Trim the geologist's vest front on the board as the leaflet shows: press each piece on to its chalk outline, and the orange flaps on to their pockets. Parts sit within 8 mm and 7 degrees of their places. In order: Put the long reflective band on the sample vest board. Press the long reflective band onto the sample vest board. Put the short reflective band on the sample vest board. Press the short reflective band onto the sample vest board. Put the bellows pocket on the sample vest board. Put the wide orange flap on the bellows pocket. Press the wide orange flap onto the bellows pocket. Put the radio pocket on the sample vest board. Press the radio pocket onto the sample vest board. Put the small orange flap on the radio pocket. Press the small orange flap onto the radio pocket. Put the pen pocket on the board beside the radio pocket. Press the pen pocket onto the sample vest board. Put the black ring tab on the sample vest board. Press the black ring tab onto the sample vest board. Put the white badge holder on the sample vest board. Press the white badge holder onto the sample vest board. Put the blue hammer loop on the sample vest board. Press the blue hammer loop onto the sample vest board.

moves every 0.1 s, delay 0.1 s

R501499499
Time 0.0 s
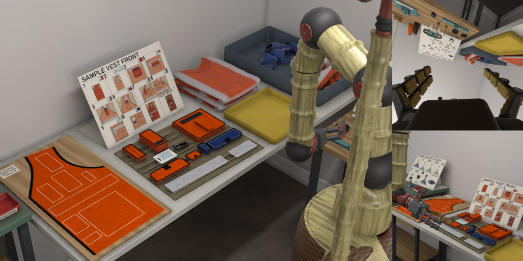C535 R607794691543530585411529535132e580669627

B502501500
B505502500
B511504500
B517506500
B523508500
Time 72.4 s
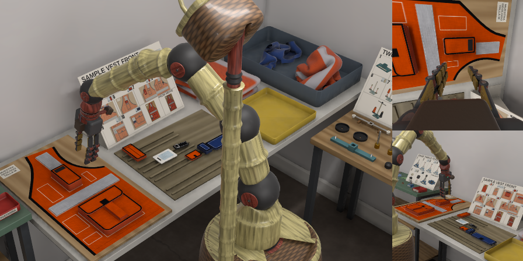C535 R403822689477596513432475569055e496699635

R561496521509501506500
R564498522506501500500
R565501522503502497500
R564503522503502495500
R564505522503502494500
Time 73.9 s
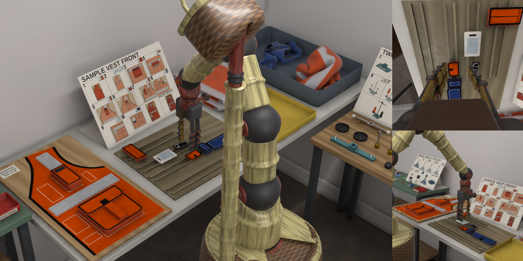C535 R492831719498600501432498573055e527693646

R508501501500500498500
hold
hold
hold
hold
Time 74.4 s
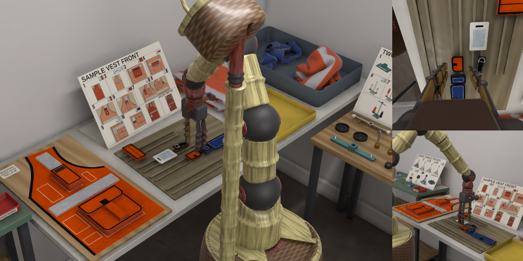C535 R496833720501600499432501573055e528694648

R500498499
hold
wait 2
R500511499
R500523498
R500527498
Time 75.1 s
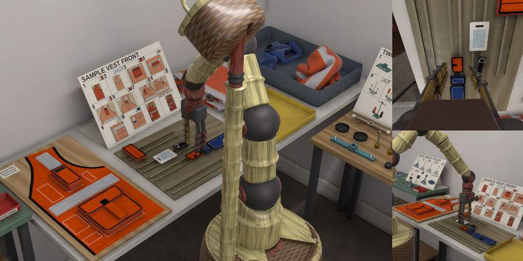C535 R496836720501600499432501573055e527694649

R500520499
R501512499
R501507498
R501503499
R500501499500501501475
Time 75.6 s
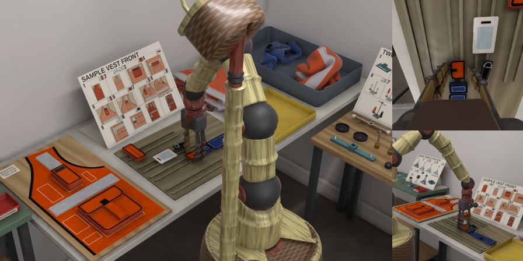C535 R496845719501600499432501573055e525698654

hold
R501499499500500500500
hold
R500498500
hold
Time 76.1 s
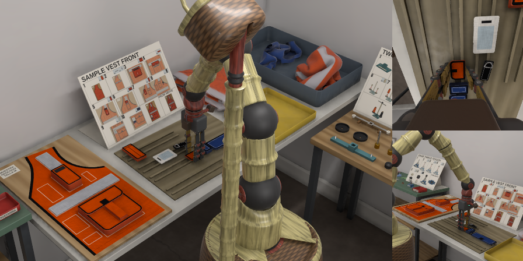C535 R496845719500600499432501573041e525699655

hold
hold
R500497499
R499489498
R495479497
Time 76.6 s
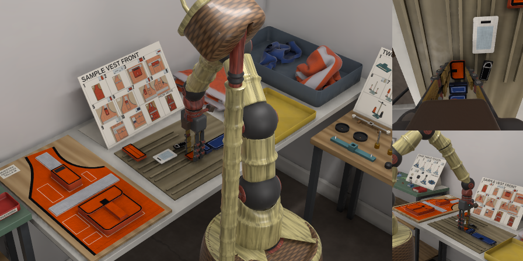C535 R495845719500600499432501573041e525698655

R484468495503500502500
R471464492507500504500
R457465489513499508500
R448471487518499512500
R444477486518499515500
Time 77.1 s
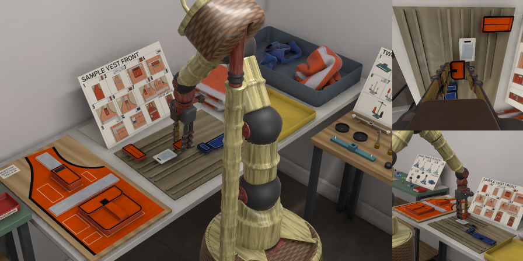C535 R481829716493599513432486572041e526692642

R442481486516499516500
R439486485509499513500
R437489484502498510500
R436492484498497507500
R436494484497497506500
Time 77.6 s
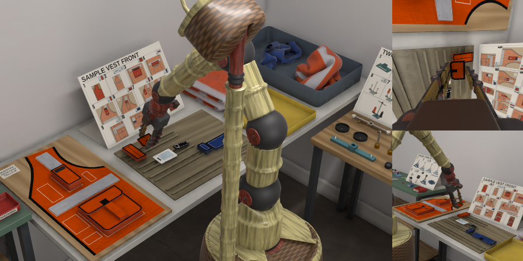C535 R450822708473591530437460566041e525689630

R436496483497498505500
R436498482497498505500
R436500482498498504500
R437502483497498503500
R439504483493498498500
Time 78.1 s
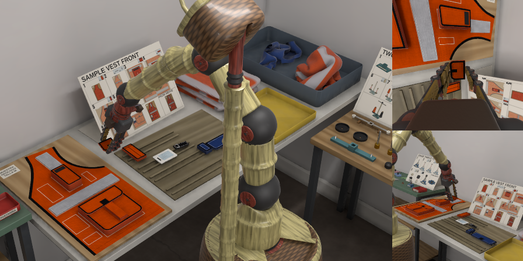C535 R416821700467591526437458566041e510694633

R441506484490498492500
R446508486488499486500
R453509487487499482500
R459508487488499483500
R463508488490500486500
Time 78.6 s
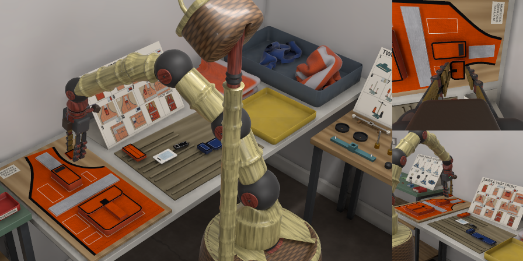C535 R388825692488599507430487570041e484708641

R471508490494500490500
R479507493497500495500
R489504497
hold
R502499500
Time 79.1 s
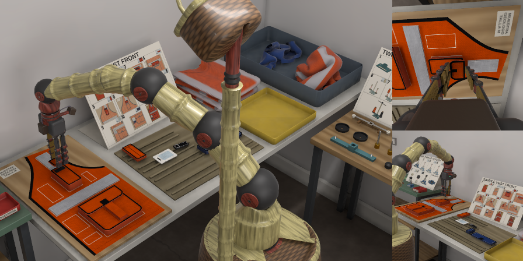C535 R375829688501600499429501571041e466725645

hold
hold
hold
hold
R502498501
hold
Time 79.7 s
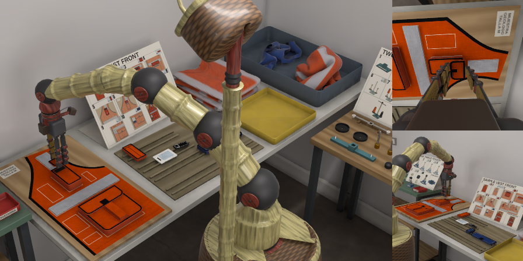C535 R375829688500600499429501571041e466725645

hold
hold
R503503499
R503508498500499499500
R503514498
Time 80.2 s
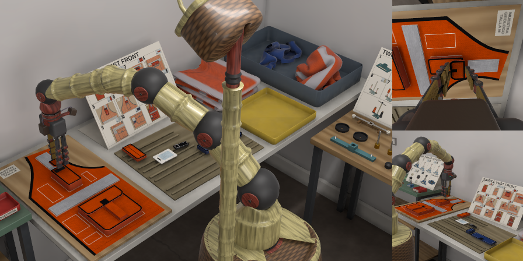C535 R376831688500600499429501571041e466725645

R502515499500500500500
R502512500
R502506500
R501502500
R501501499500500500510
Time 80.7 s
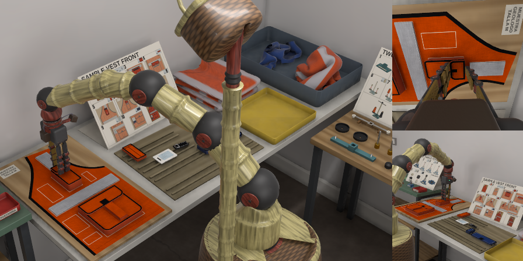C535 R376837688501600499429501570041e464728646

hold
hold
R502498500
hold
hold
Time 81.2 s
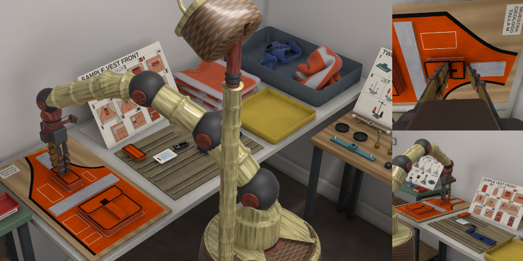C535 R376838688501600499429501570051e464728646

R502497500
R502494500
R501490500
R501491500
hold
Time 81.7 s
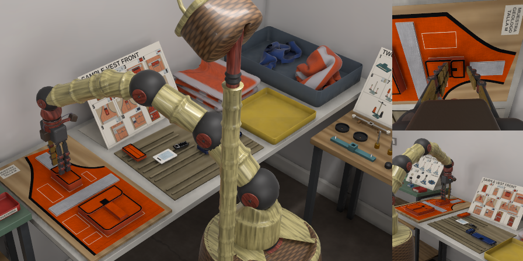C535 R376836688501600499429501570051e465728646

hold
R501498500500500500469
hold
hold
hold
hold
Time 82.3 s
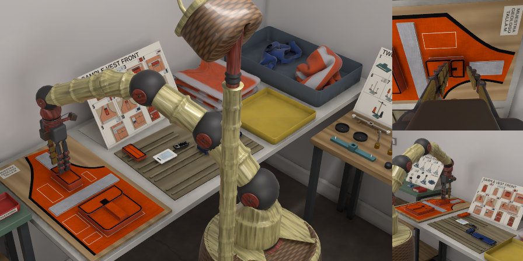C535 R376835688501600499429501570049e465728646

hold
hold
hold
hold
hold
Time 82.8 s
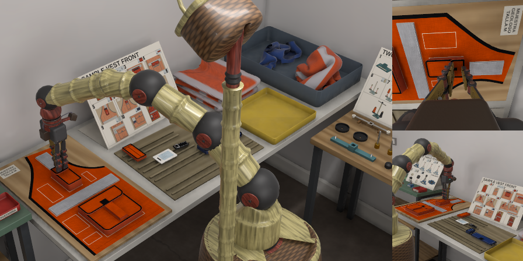C535 R376835688501600499429501570020e465728646

R502499500
R502500500
R502500499
hold
R501499500
hold
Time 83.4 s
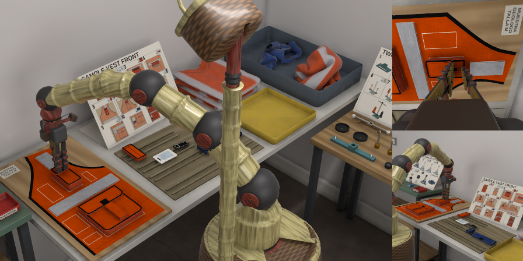C535 R376836688501600499429501570020e465728646

hold
R502499500
hold
R502499499
hold
hold
R501499500
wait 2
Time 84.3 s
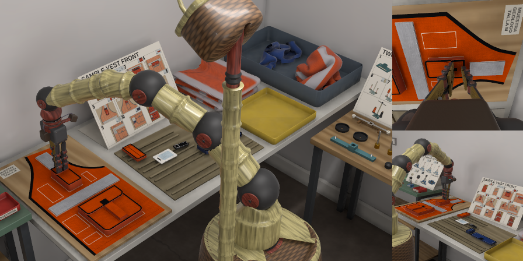C535 R376836688501600499429501570020e464728646

R501494500
R502487500
R505475502501501501500
R510467504501503503539
R517467509505508510500
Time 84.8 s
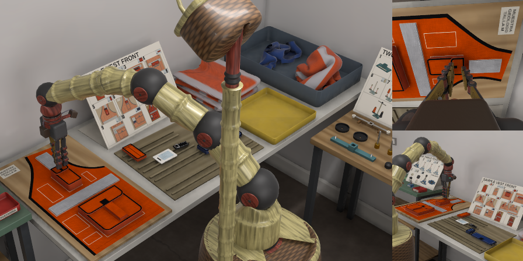C535 R377830688501600500430500571020e466726645

R524472513508513517500
R529478514509517522500
R530483516509519524500
R533491518505522521500
R536495519500526517500
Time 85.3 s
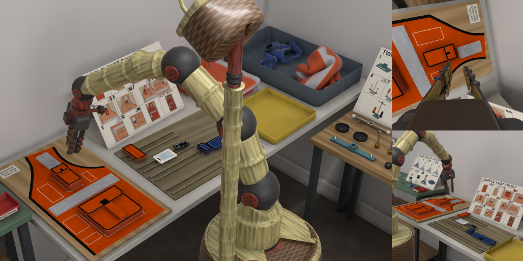C535 R390819696469594518456470585035e489704639

R539498520495528512500
R540500520492529508500
R540502520491530506500
R540504520490530505500
R541507519490530505500
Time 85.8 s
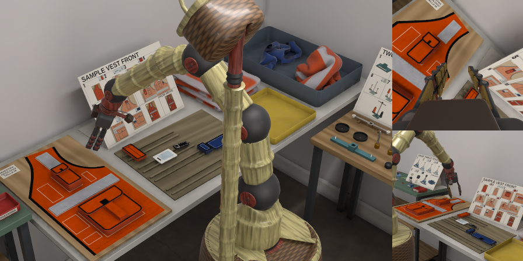C535 R409820706464590526510476597059e503698637

R540507520491530506500
R542511520491530503500
R543513520490529501500
R539515519491524500500
R534515517493519501500
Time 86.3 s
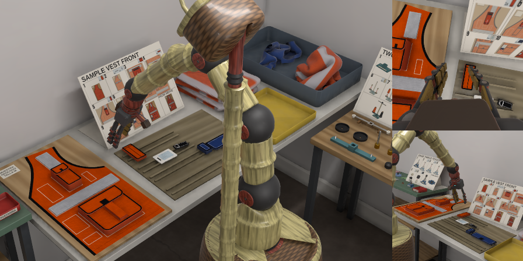C535 R430826716472592527560495580059e509697640

R526512512496513501500
R519509508498508501500
R510504504500504501500
hold
hold
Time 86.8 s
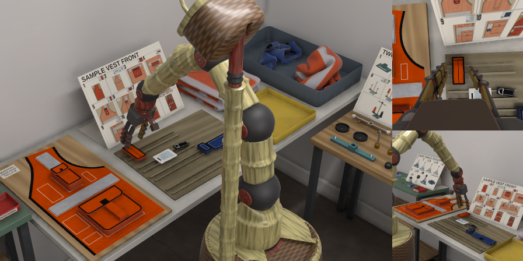C535 R440832721475593527573500568059e511698644

hold
hold
R502510501
R503521501500501500500
R503526501
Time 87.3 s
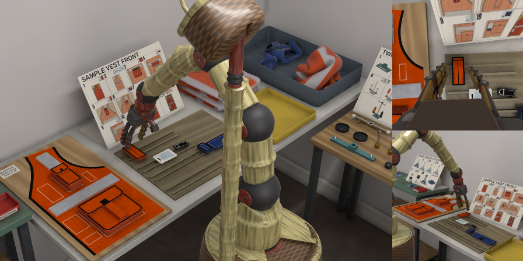C535 R440834721475593527573500568059e511699645

R501519501
R502512500
R502507499
R502503499
R501501500500500500475
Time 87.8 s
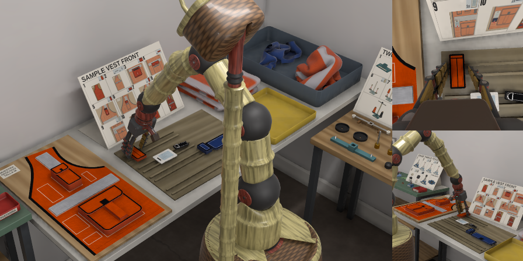C535 R440843722475593527574500568059e507703649

hold
hold
hold
hold
hold
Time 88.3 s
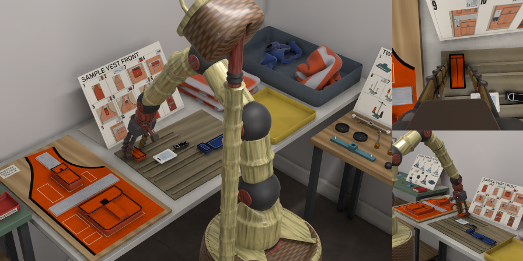C535 R440843722476593527574500568052e507703649

hold
hold
hold
hold
R501497499
R500488498
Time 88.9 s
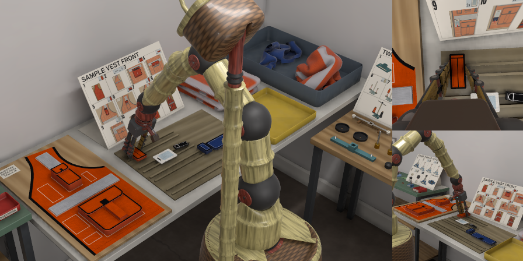C535 R440843722476593527573500568043e507703649

R497477497
R489466490501499501500
R479461481501499502500
R466461471500499505500
R456468464499498507500
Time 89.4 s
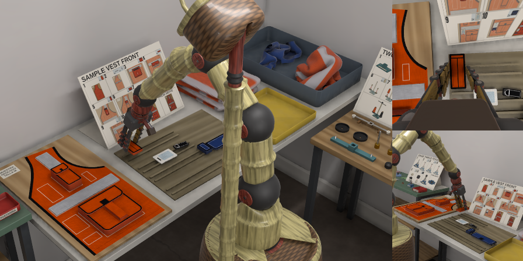C535 R435832718474592528573500568043e510698642

R451479459498498507500
R448486457497498506500
R448492456496497504500
R448496456496497504500
R448500456495497504500
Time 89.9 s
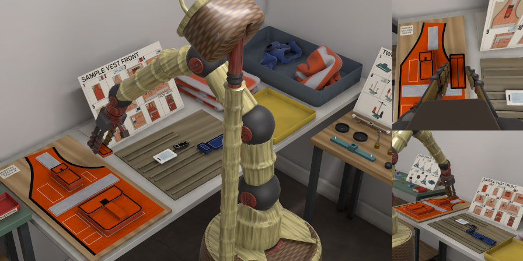C535 R410821697465590525571508570043e505696633

R449503455496498503500
R450508456498499499500
R451511457501500494500
R458513463503501492500
R467513470505501492500
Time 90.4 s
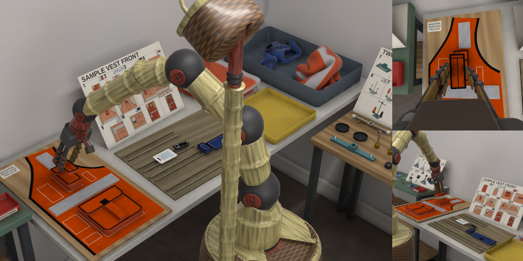C535 R384824674466592521569509571043e489703628

R478510480
R487506487502500498500
R495503494500500500500
hold
hold
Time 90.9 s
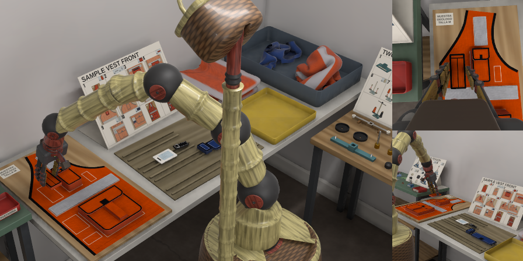C535 R372830664475593526571499571043e477710624

hold
R501512499
R501525498
R502529498
R501519499
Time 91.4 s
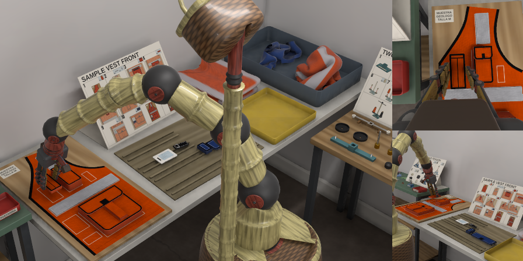C535 R372835664475593526571500571043e475712625

R502511499
R502506500
R502503500
R501501500501500500510
R501499500501500500507
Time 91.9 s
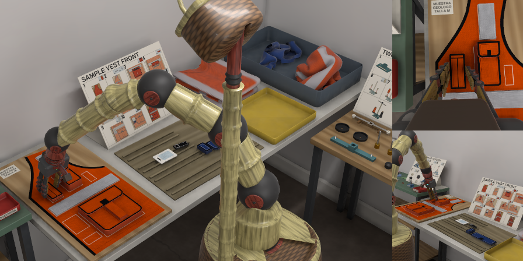C535 R372843664474593526571500571043e473715625

hold
R502498500
hold
hold
R501497500
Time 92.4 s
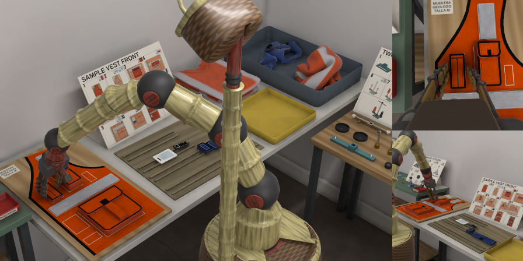C535 R372843664474593527571499571051e473716625

R501492500
R501487500
R501488500
hold
hold
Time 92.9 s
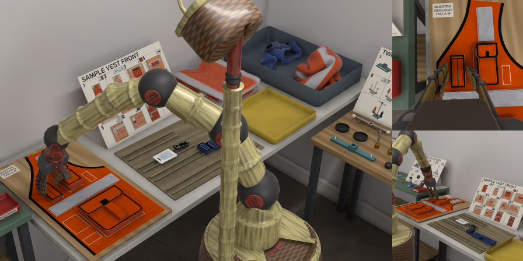C535 R372840664474593527571499571051e474714625

R501498500500500500462
hold
hold
hold
hold
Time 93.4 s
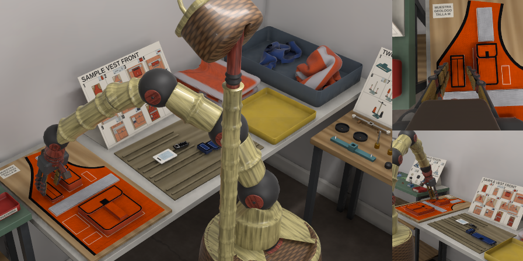C535 R372840664474593527571499571046e474714625

hold
hold
hold
hold
R502500500
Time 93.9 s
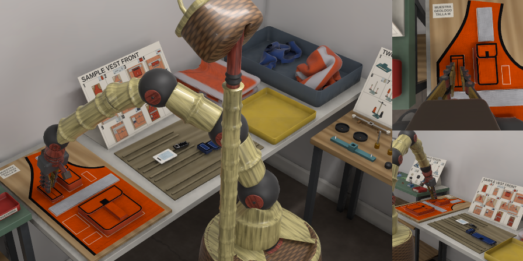C535 R372840664474593527571499571013e474714625

R502501500
R502501500
hold
R501499499
hold
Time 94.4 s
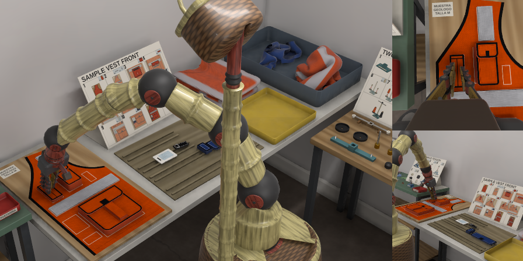C535 R372841664474593527571499571013e473715625

R501499500
hold
hold
R501499500
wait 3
R502494500
R503487500
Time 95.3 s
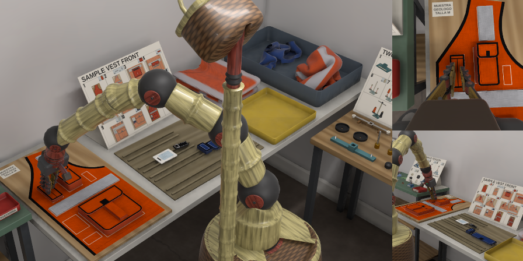C535 R372841664474593527571499571012e473715625

R507476503499500501500
R514469508498502501526
R528467518496506504500
R541471526493511506500
R548477531491515509500
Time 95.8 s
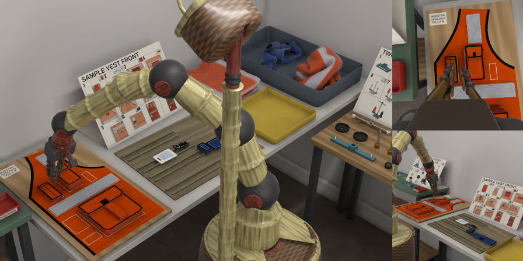C535 R380829669472593524574505567015e481708625

R549483532490517511500
R550490532491519511500
R550493532493521509500
R549495532494523506500
R549496532494524504500
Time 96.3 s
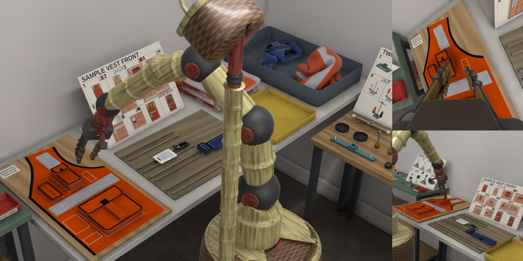C535 R405823685463590521589528536039e503697630

R550498532494525503500
R550499532494525503500
R550500531494525503500
R549501531494526503500
R549503531495526503500
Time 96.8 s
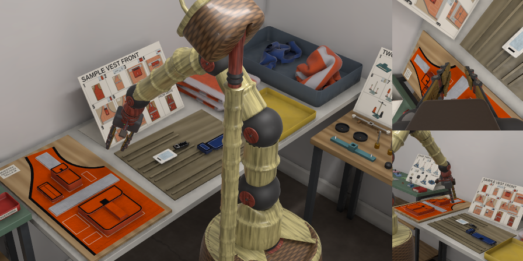C535 R430823702467591526593537491039e515693631

R550504532495526503500
R551505532495525503500
R550505533495524502500
R549507531491523497500
R548508530486521493500
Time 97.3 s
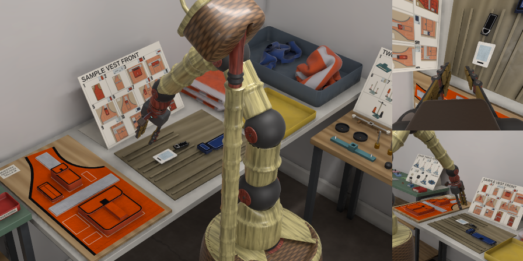C535 R455826718475592530577538449039e522693635

R547509529482519490500
R546511527480517488500
R540510524483515489500
R534509520487511491500
R526507514493507494500
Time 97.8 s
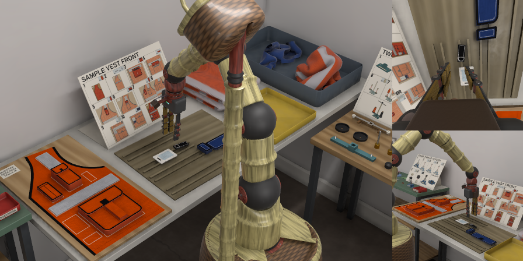C535 R477831732496600505560506420039e520698653

R518505509497505497500
R509502504
hold
R500499500500500499500
hold
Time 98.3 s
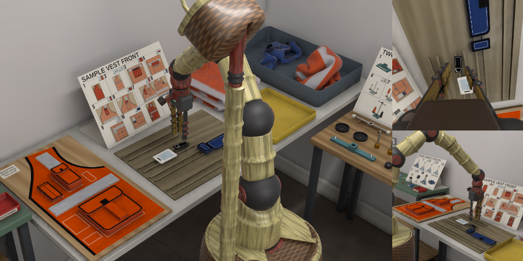C535 R483833736500600500555500417039e521701659

hold
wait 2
R500498498
R500498497
hold
hold
